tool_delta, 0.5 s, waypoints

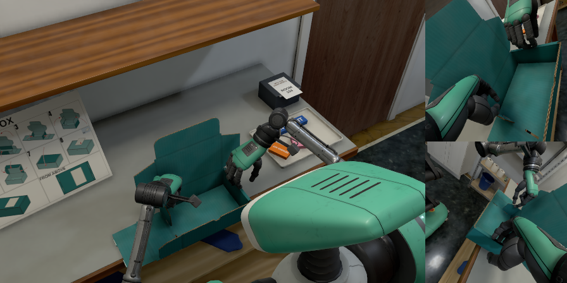R 91 1018 863, -2 100 -1, -87 -2 -49, 31, tips 15 24 124, 22 69 126, 4 71 125, -12 70 121, -28 73 109. L -113 1015 783, 1 99 11, -20 11 -97, 0, tips 10 -42 120, 16 -60 124, 7 -46 61, -10 -43 56, -22 -42 51. Base. Camera 1110, 0 70 71, 100 1 0

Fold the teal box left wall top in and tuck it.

R499498513503500500502t500500500i500504501m500499500r500500500l500500500 L501555460509526461513t505515504i499493501m500501510r500502509l500502506 B500500500
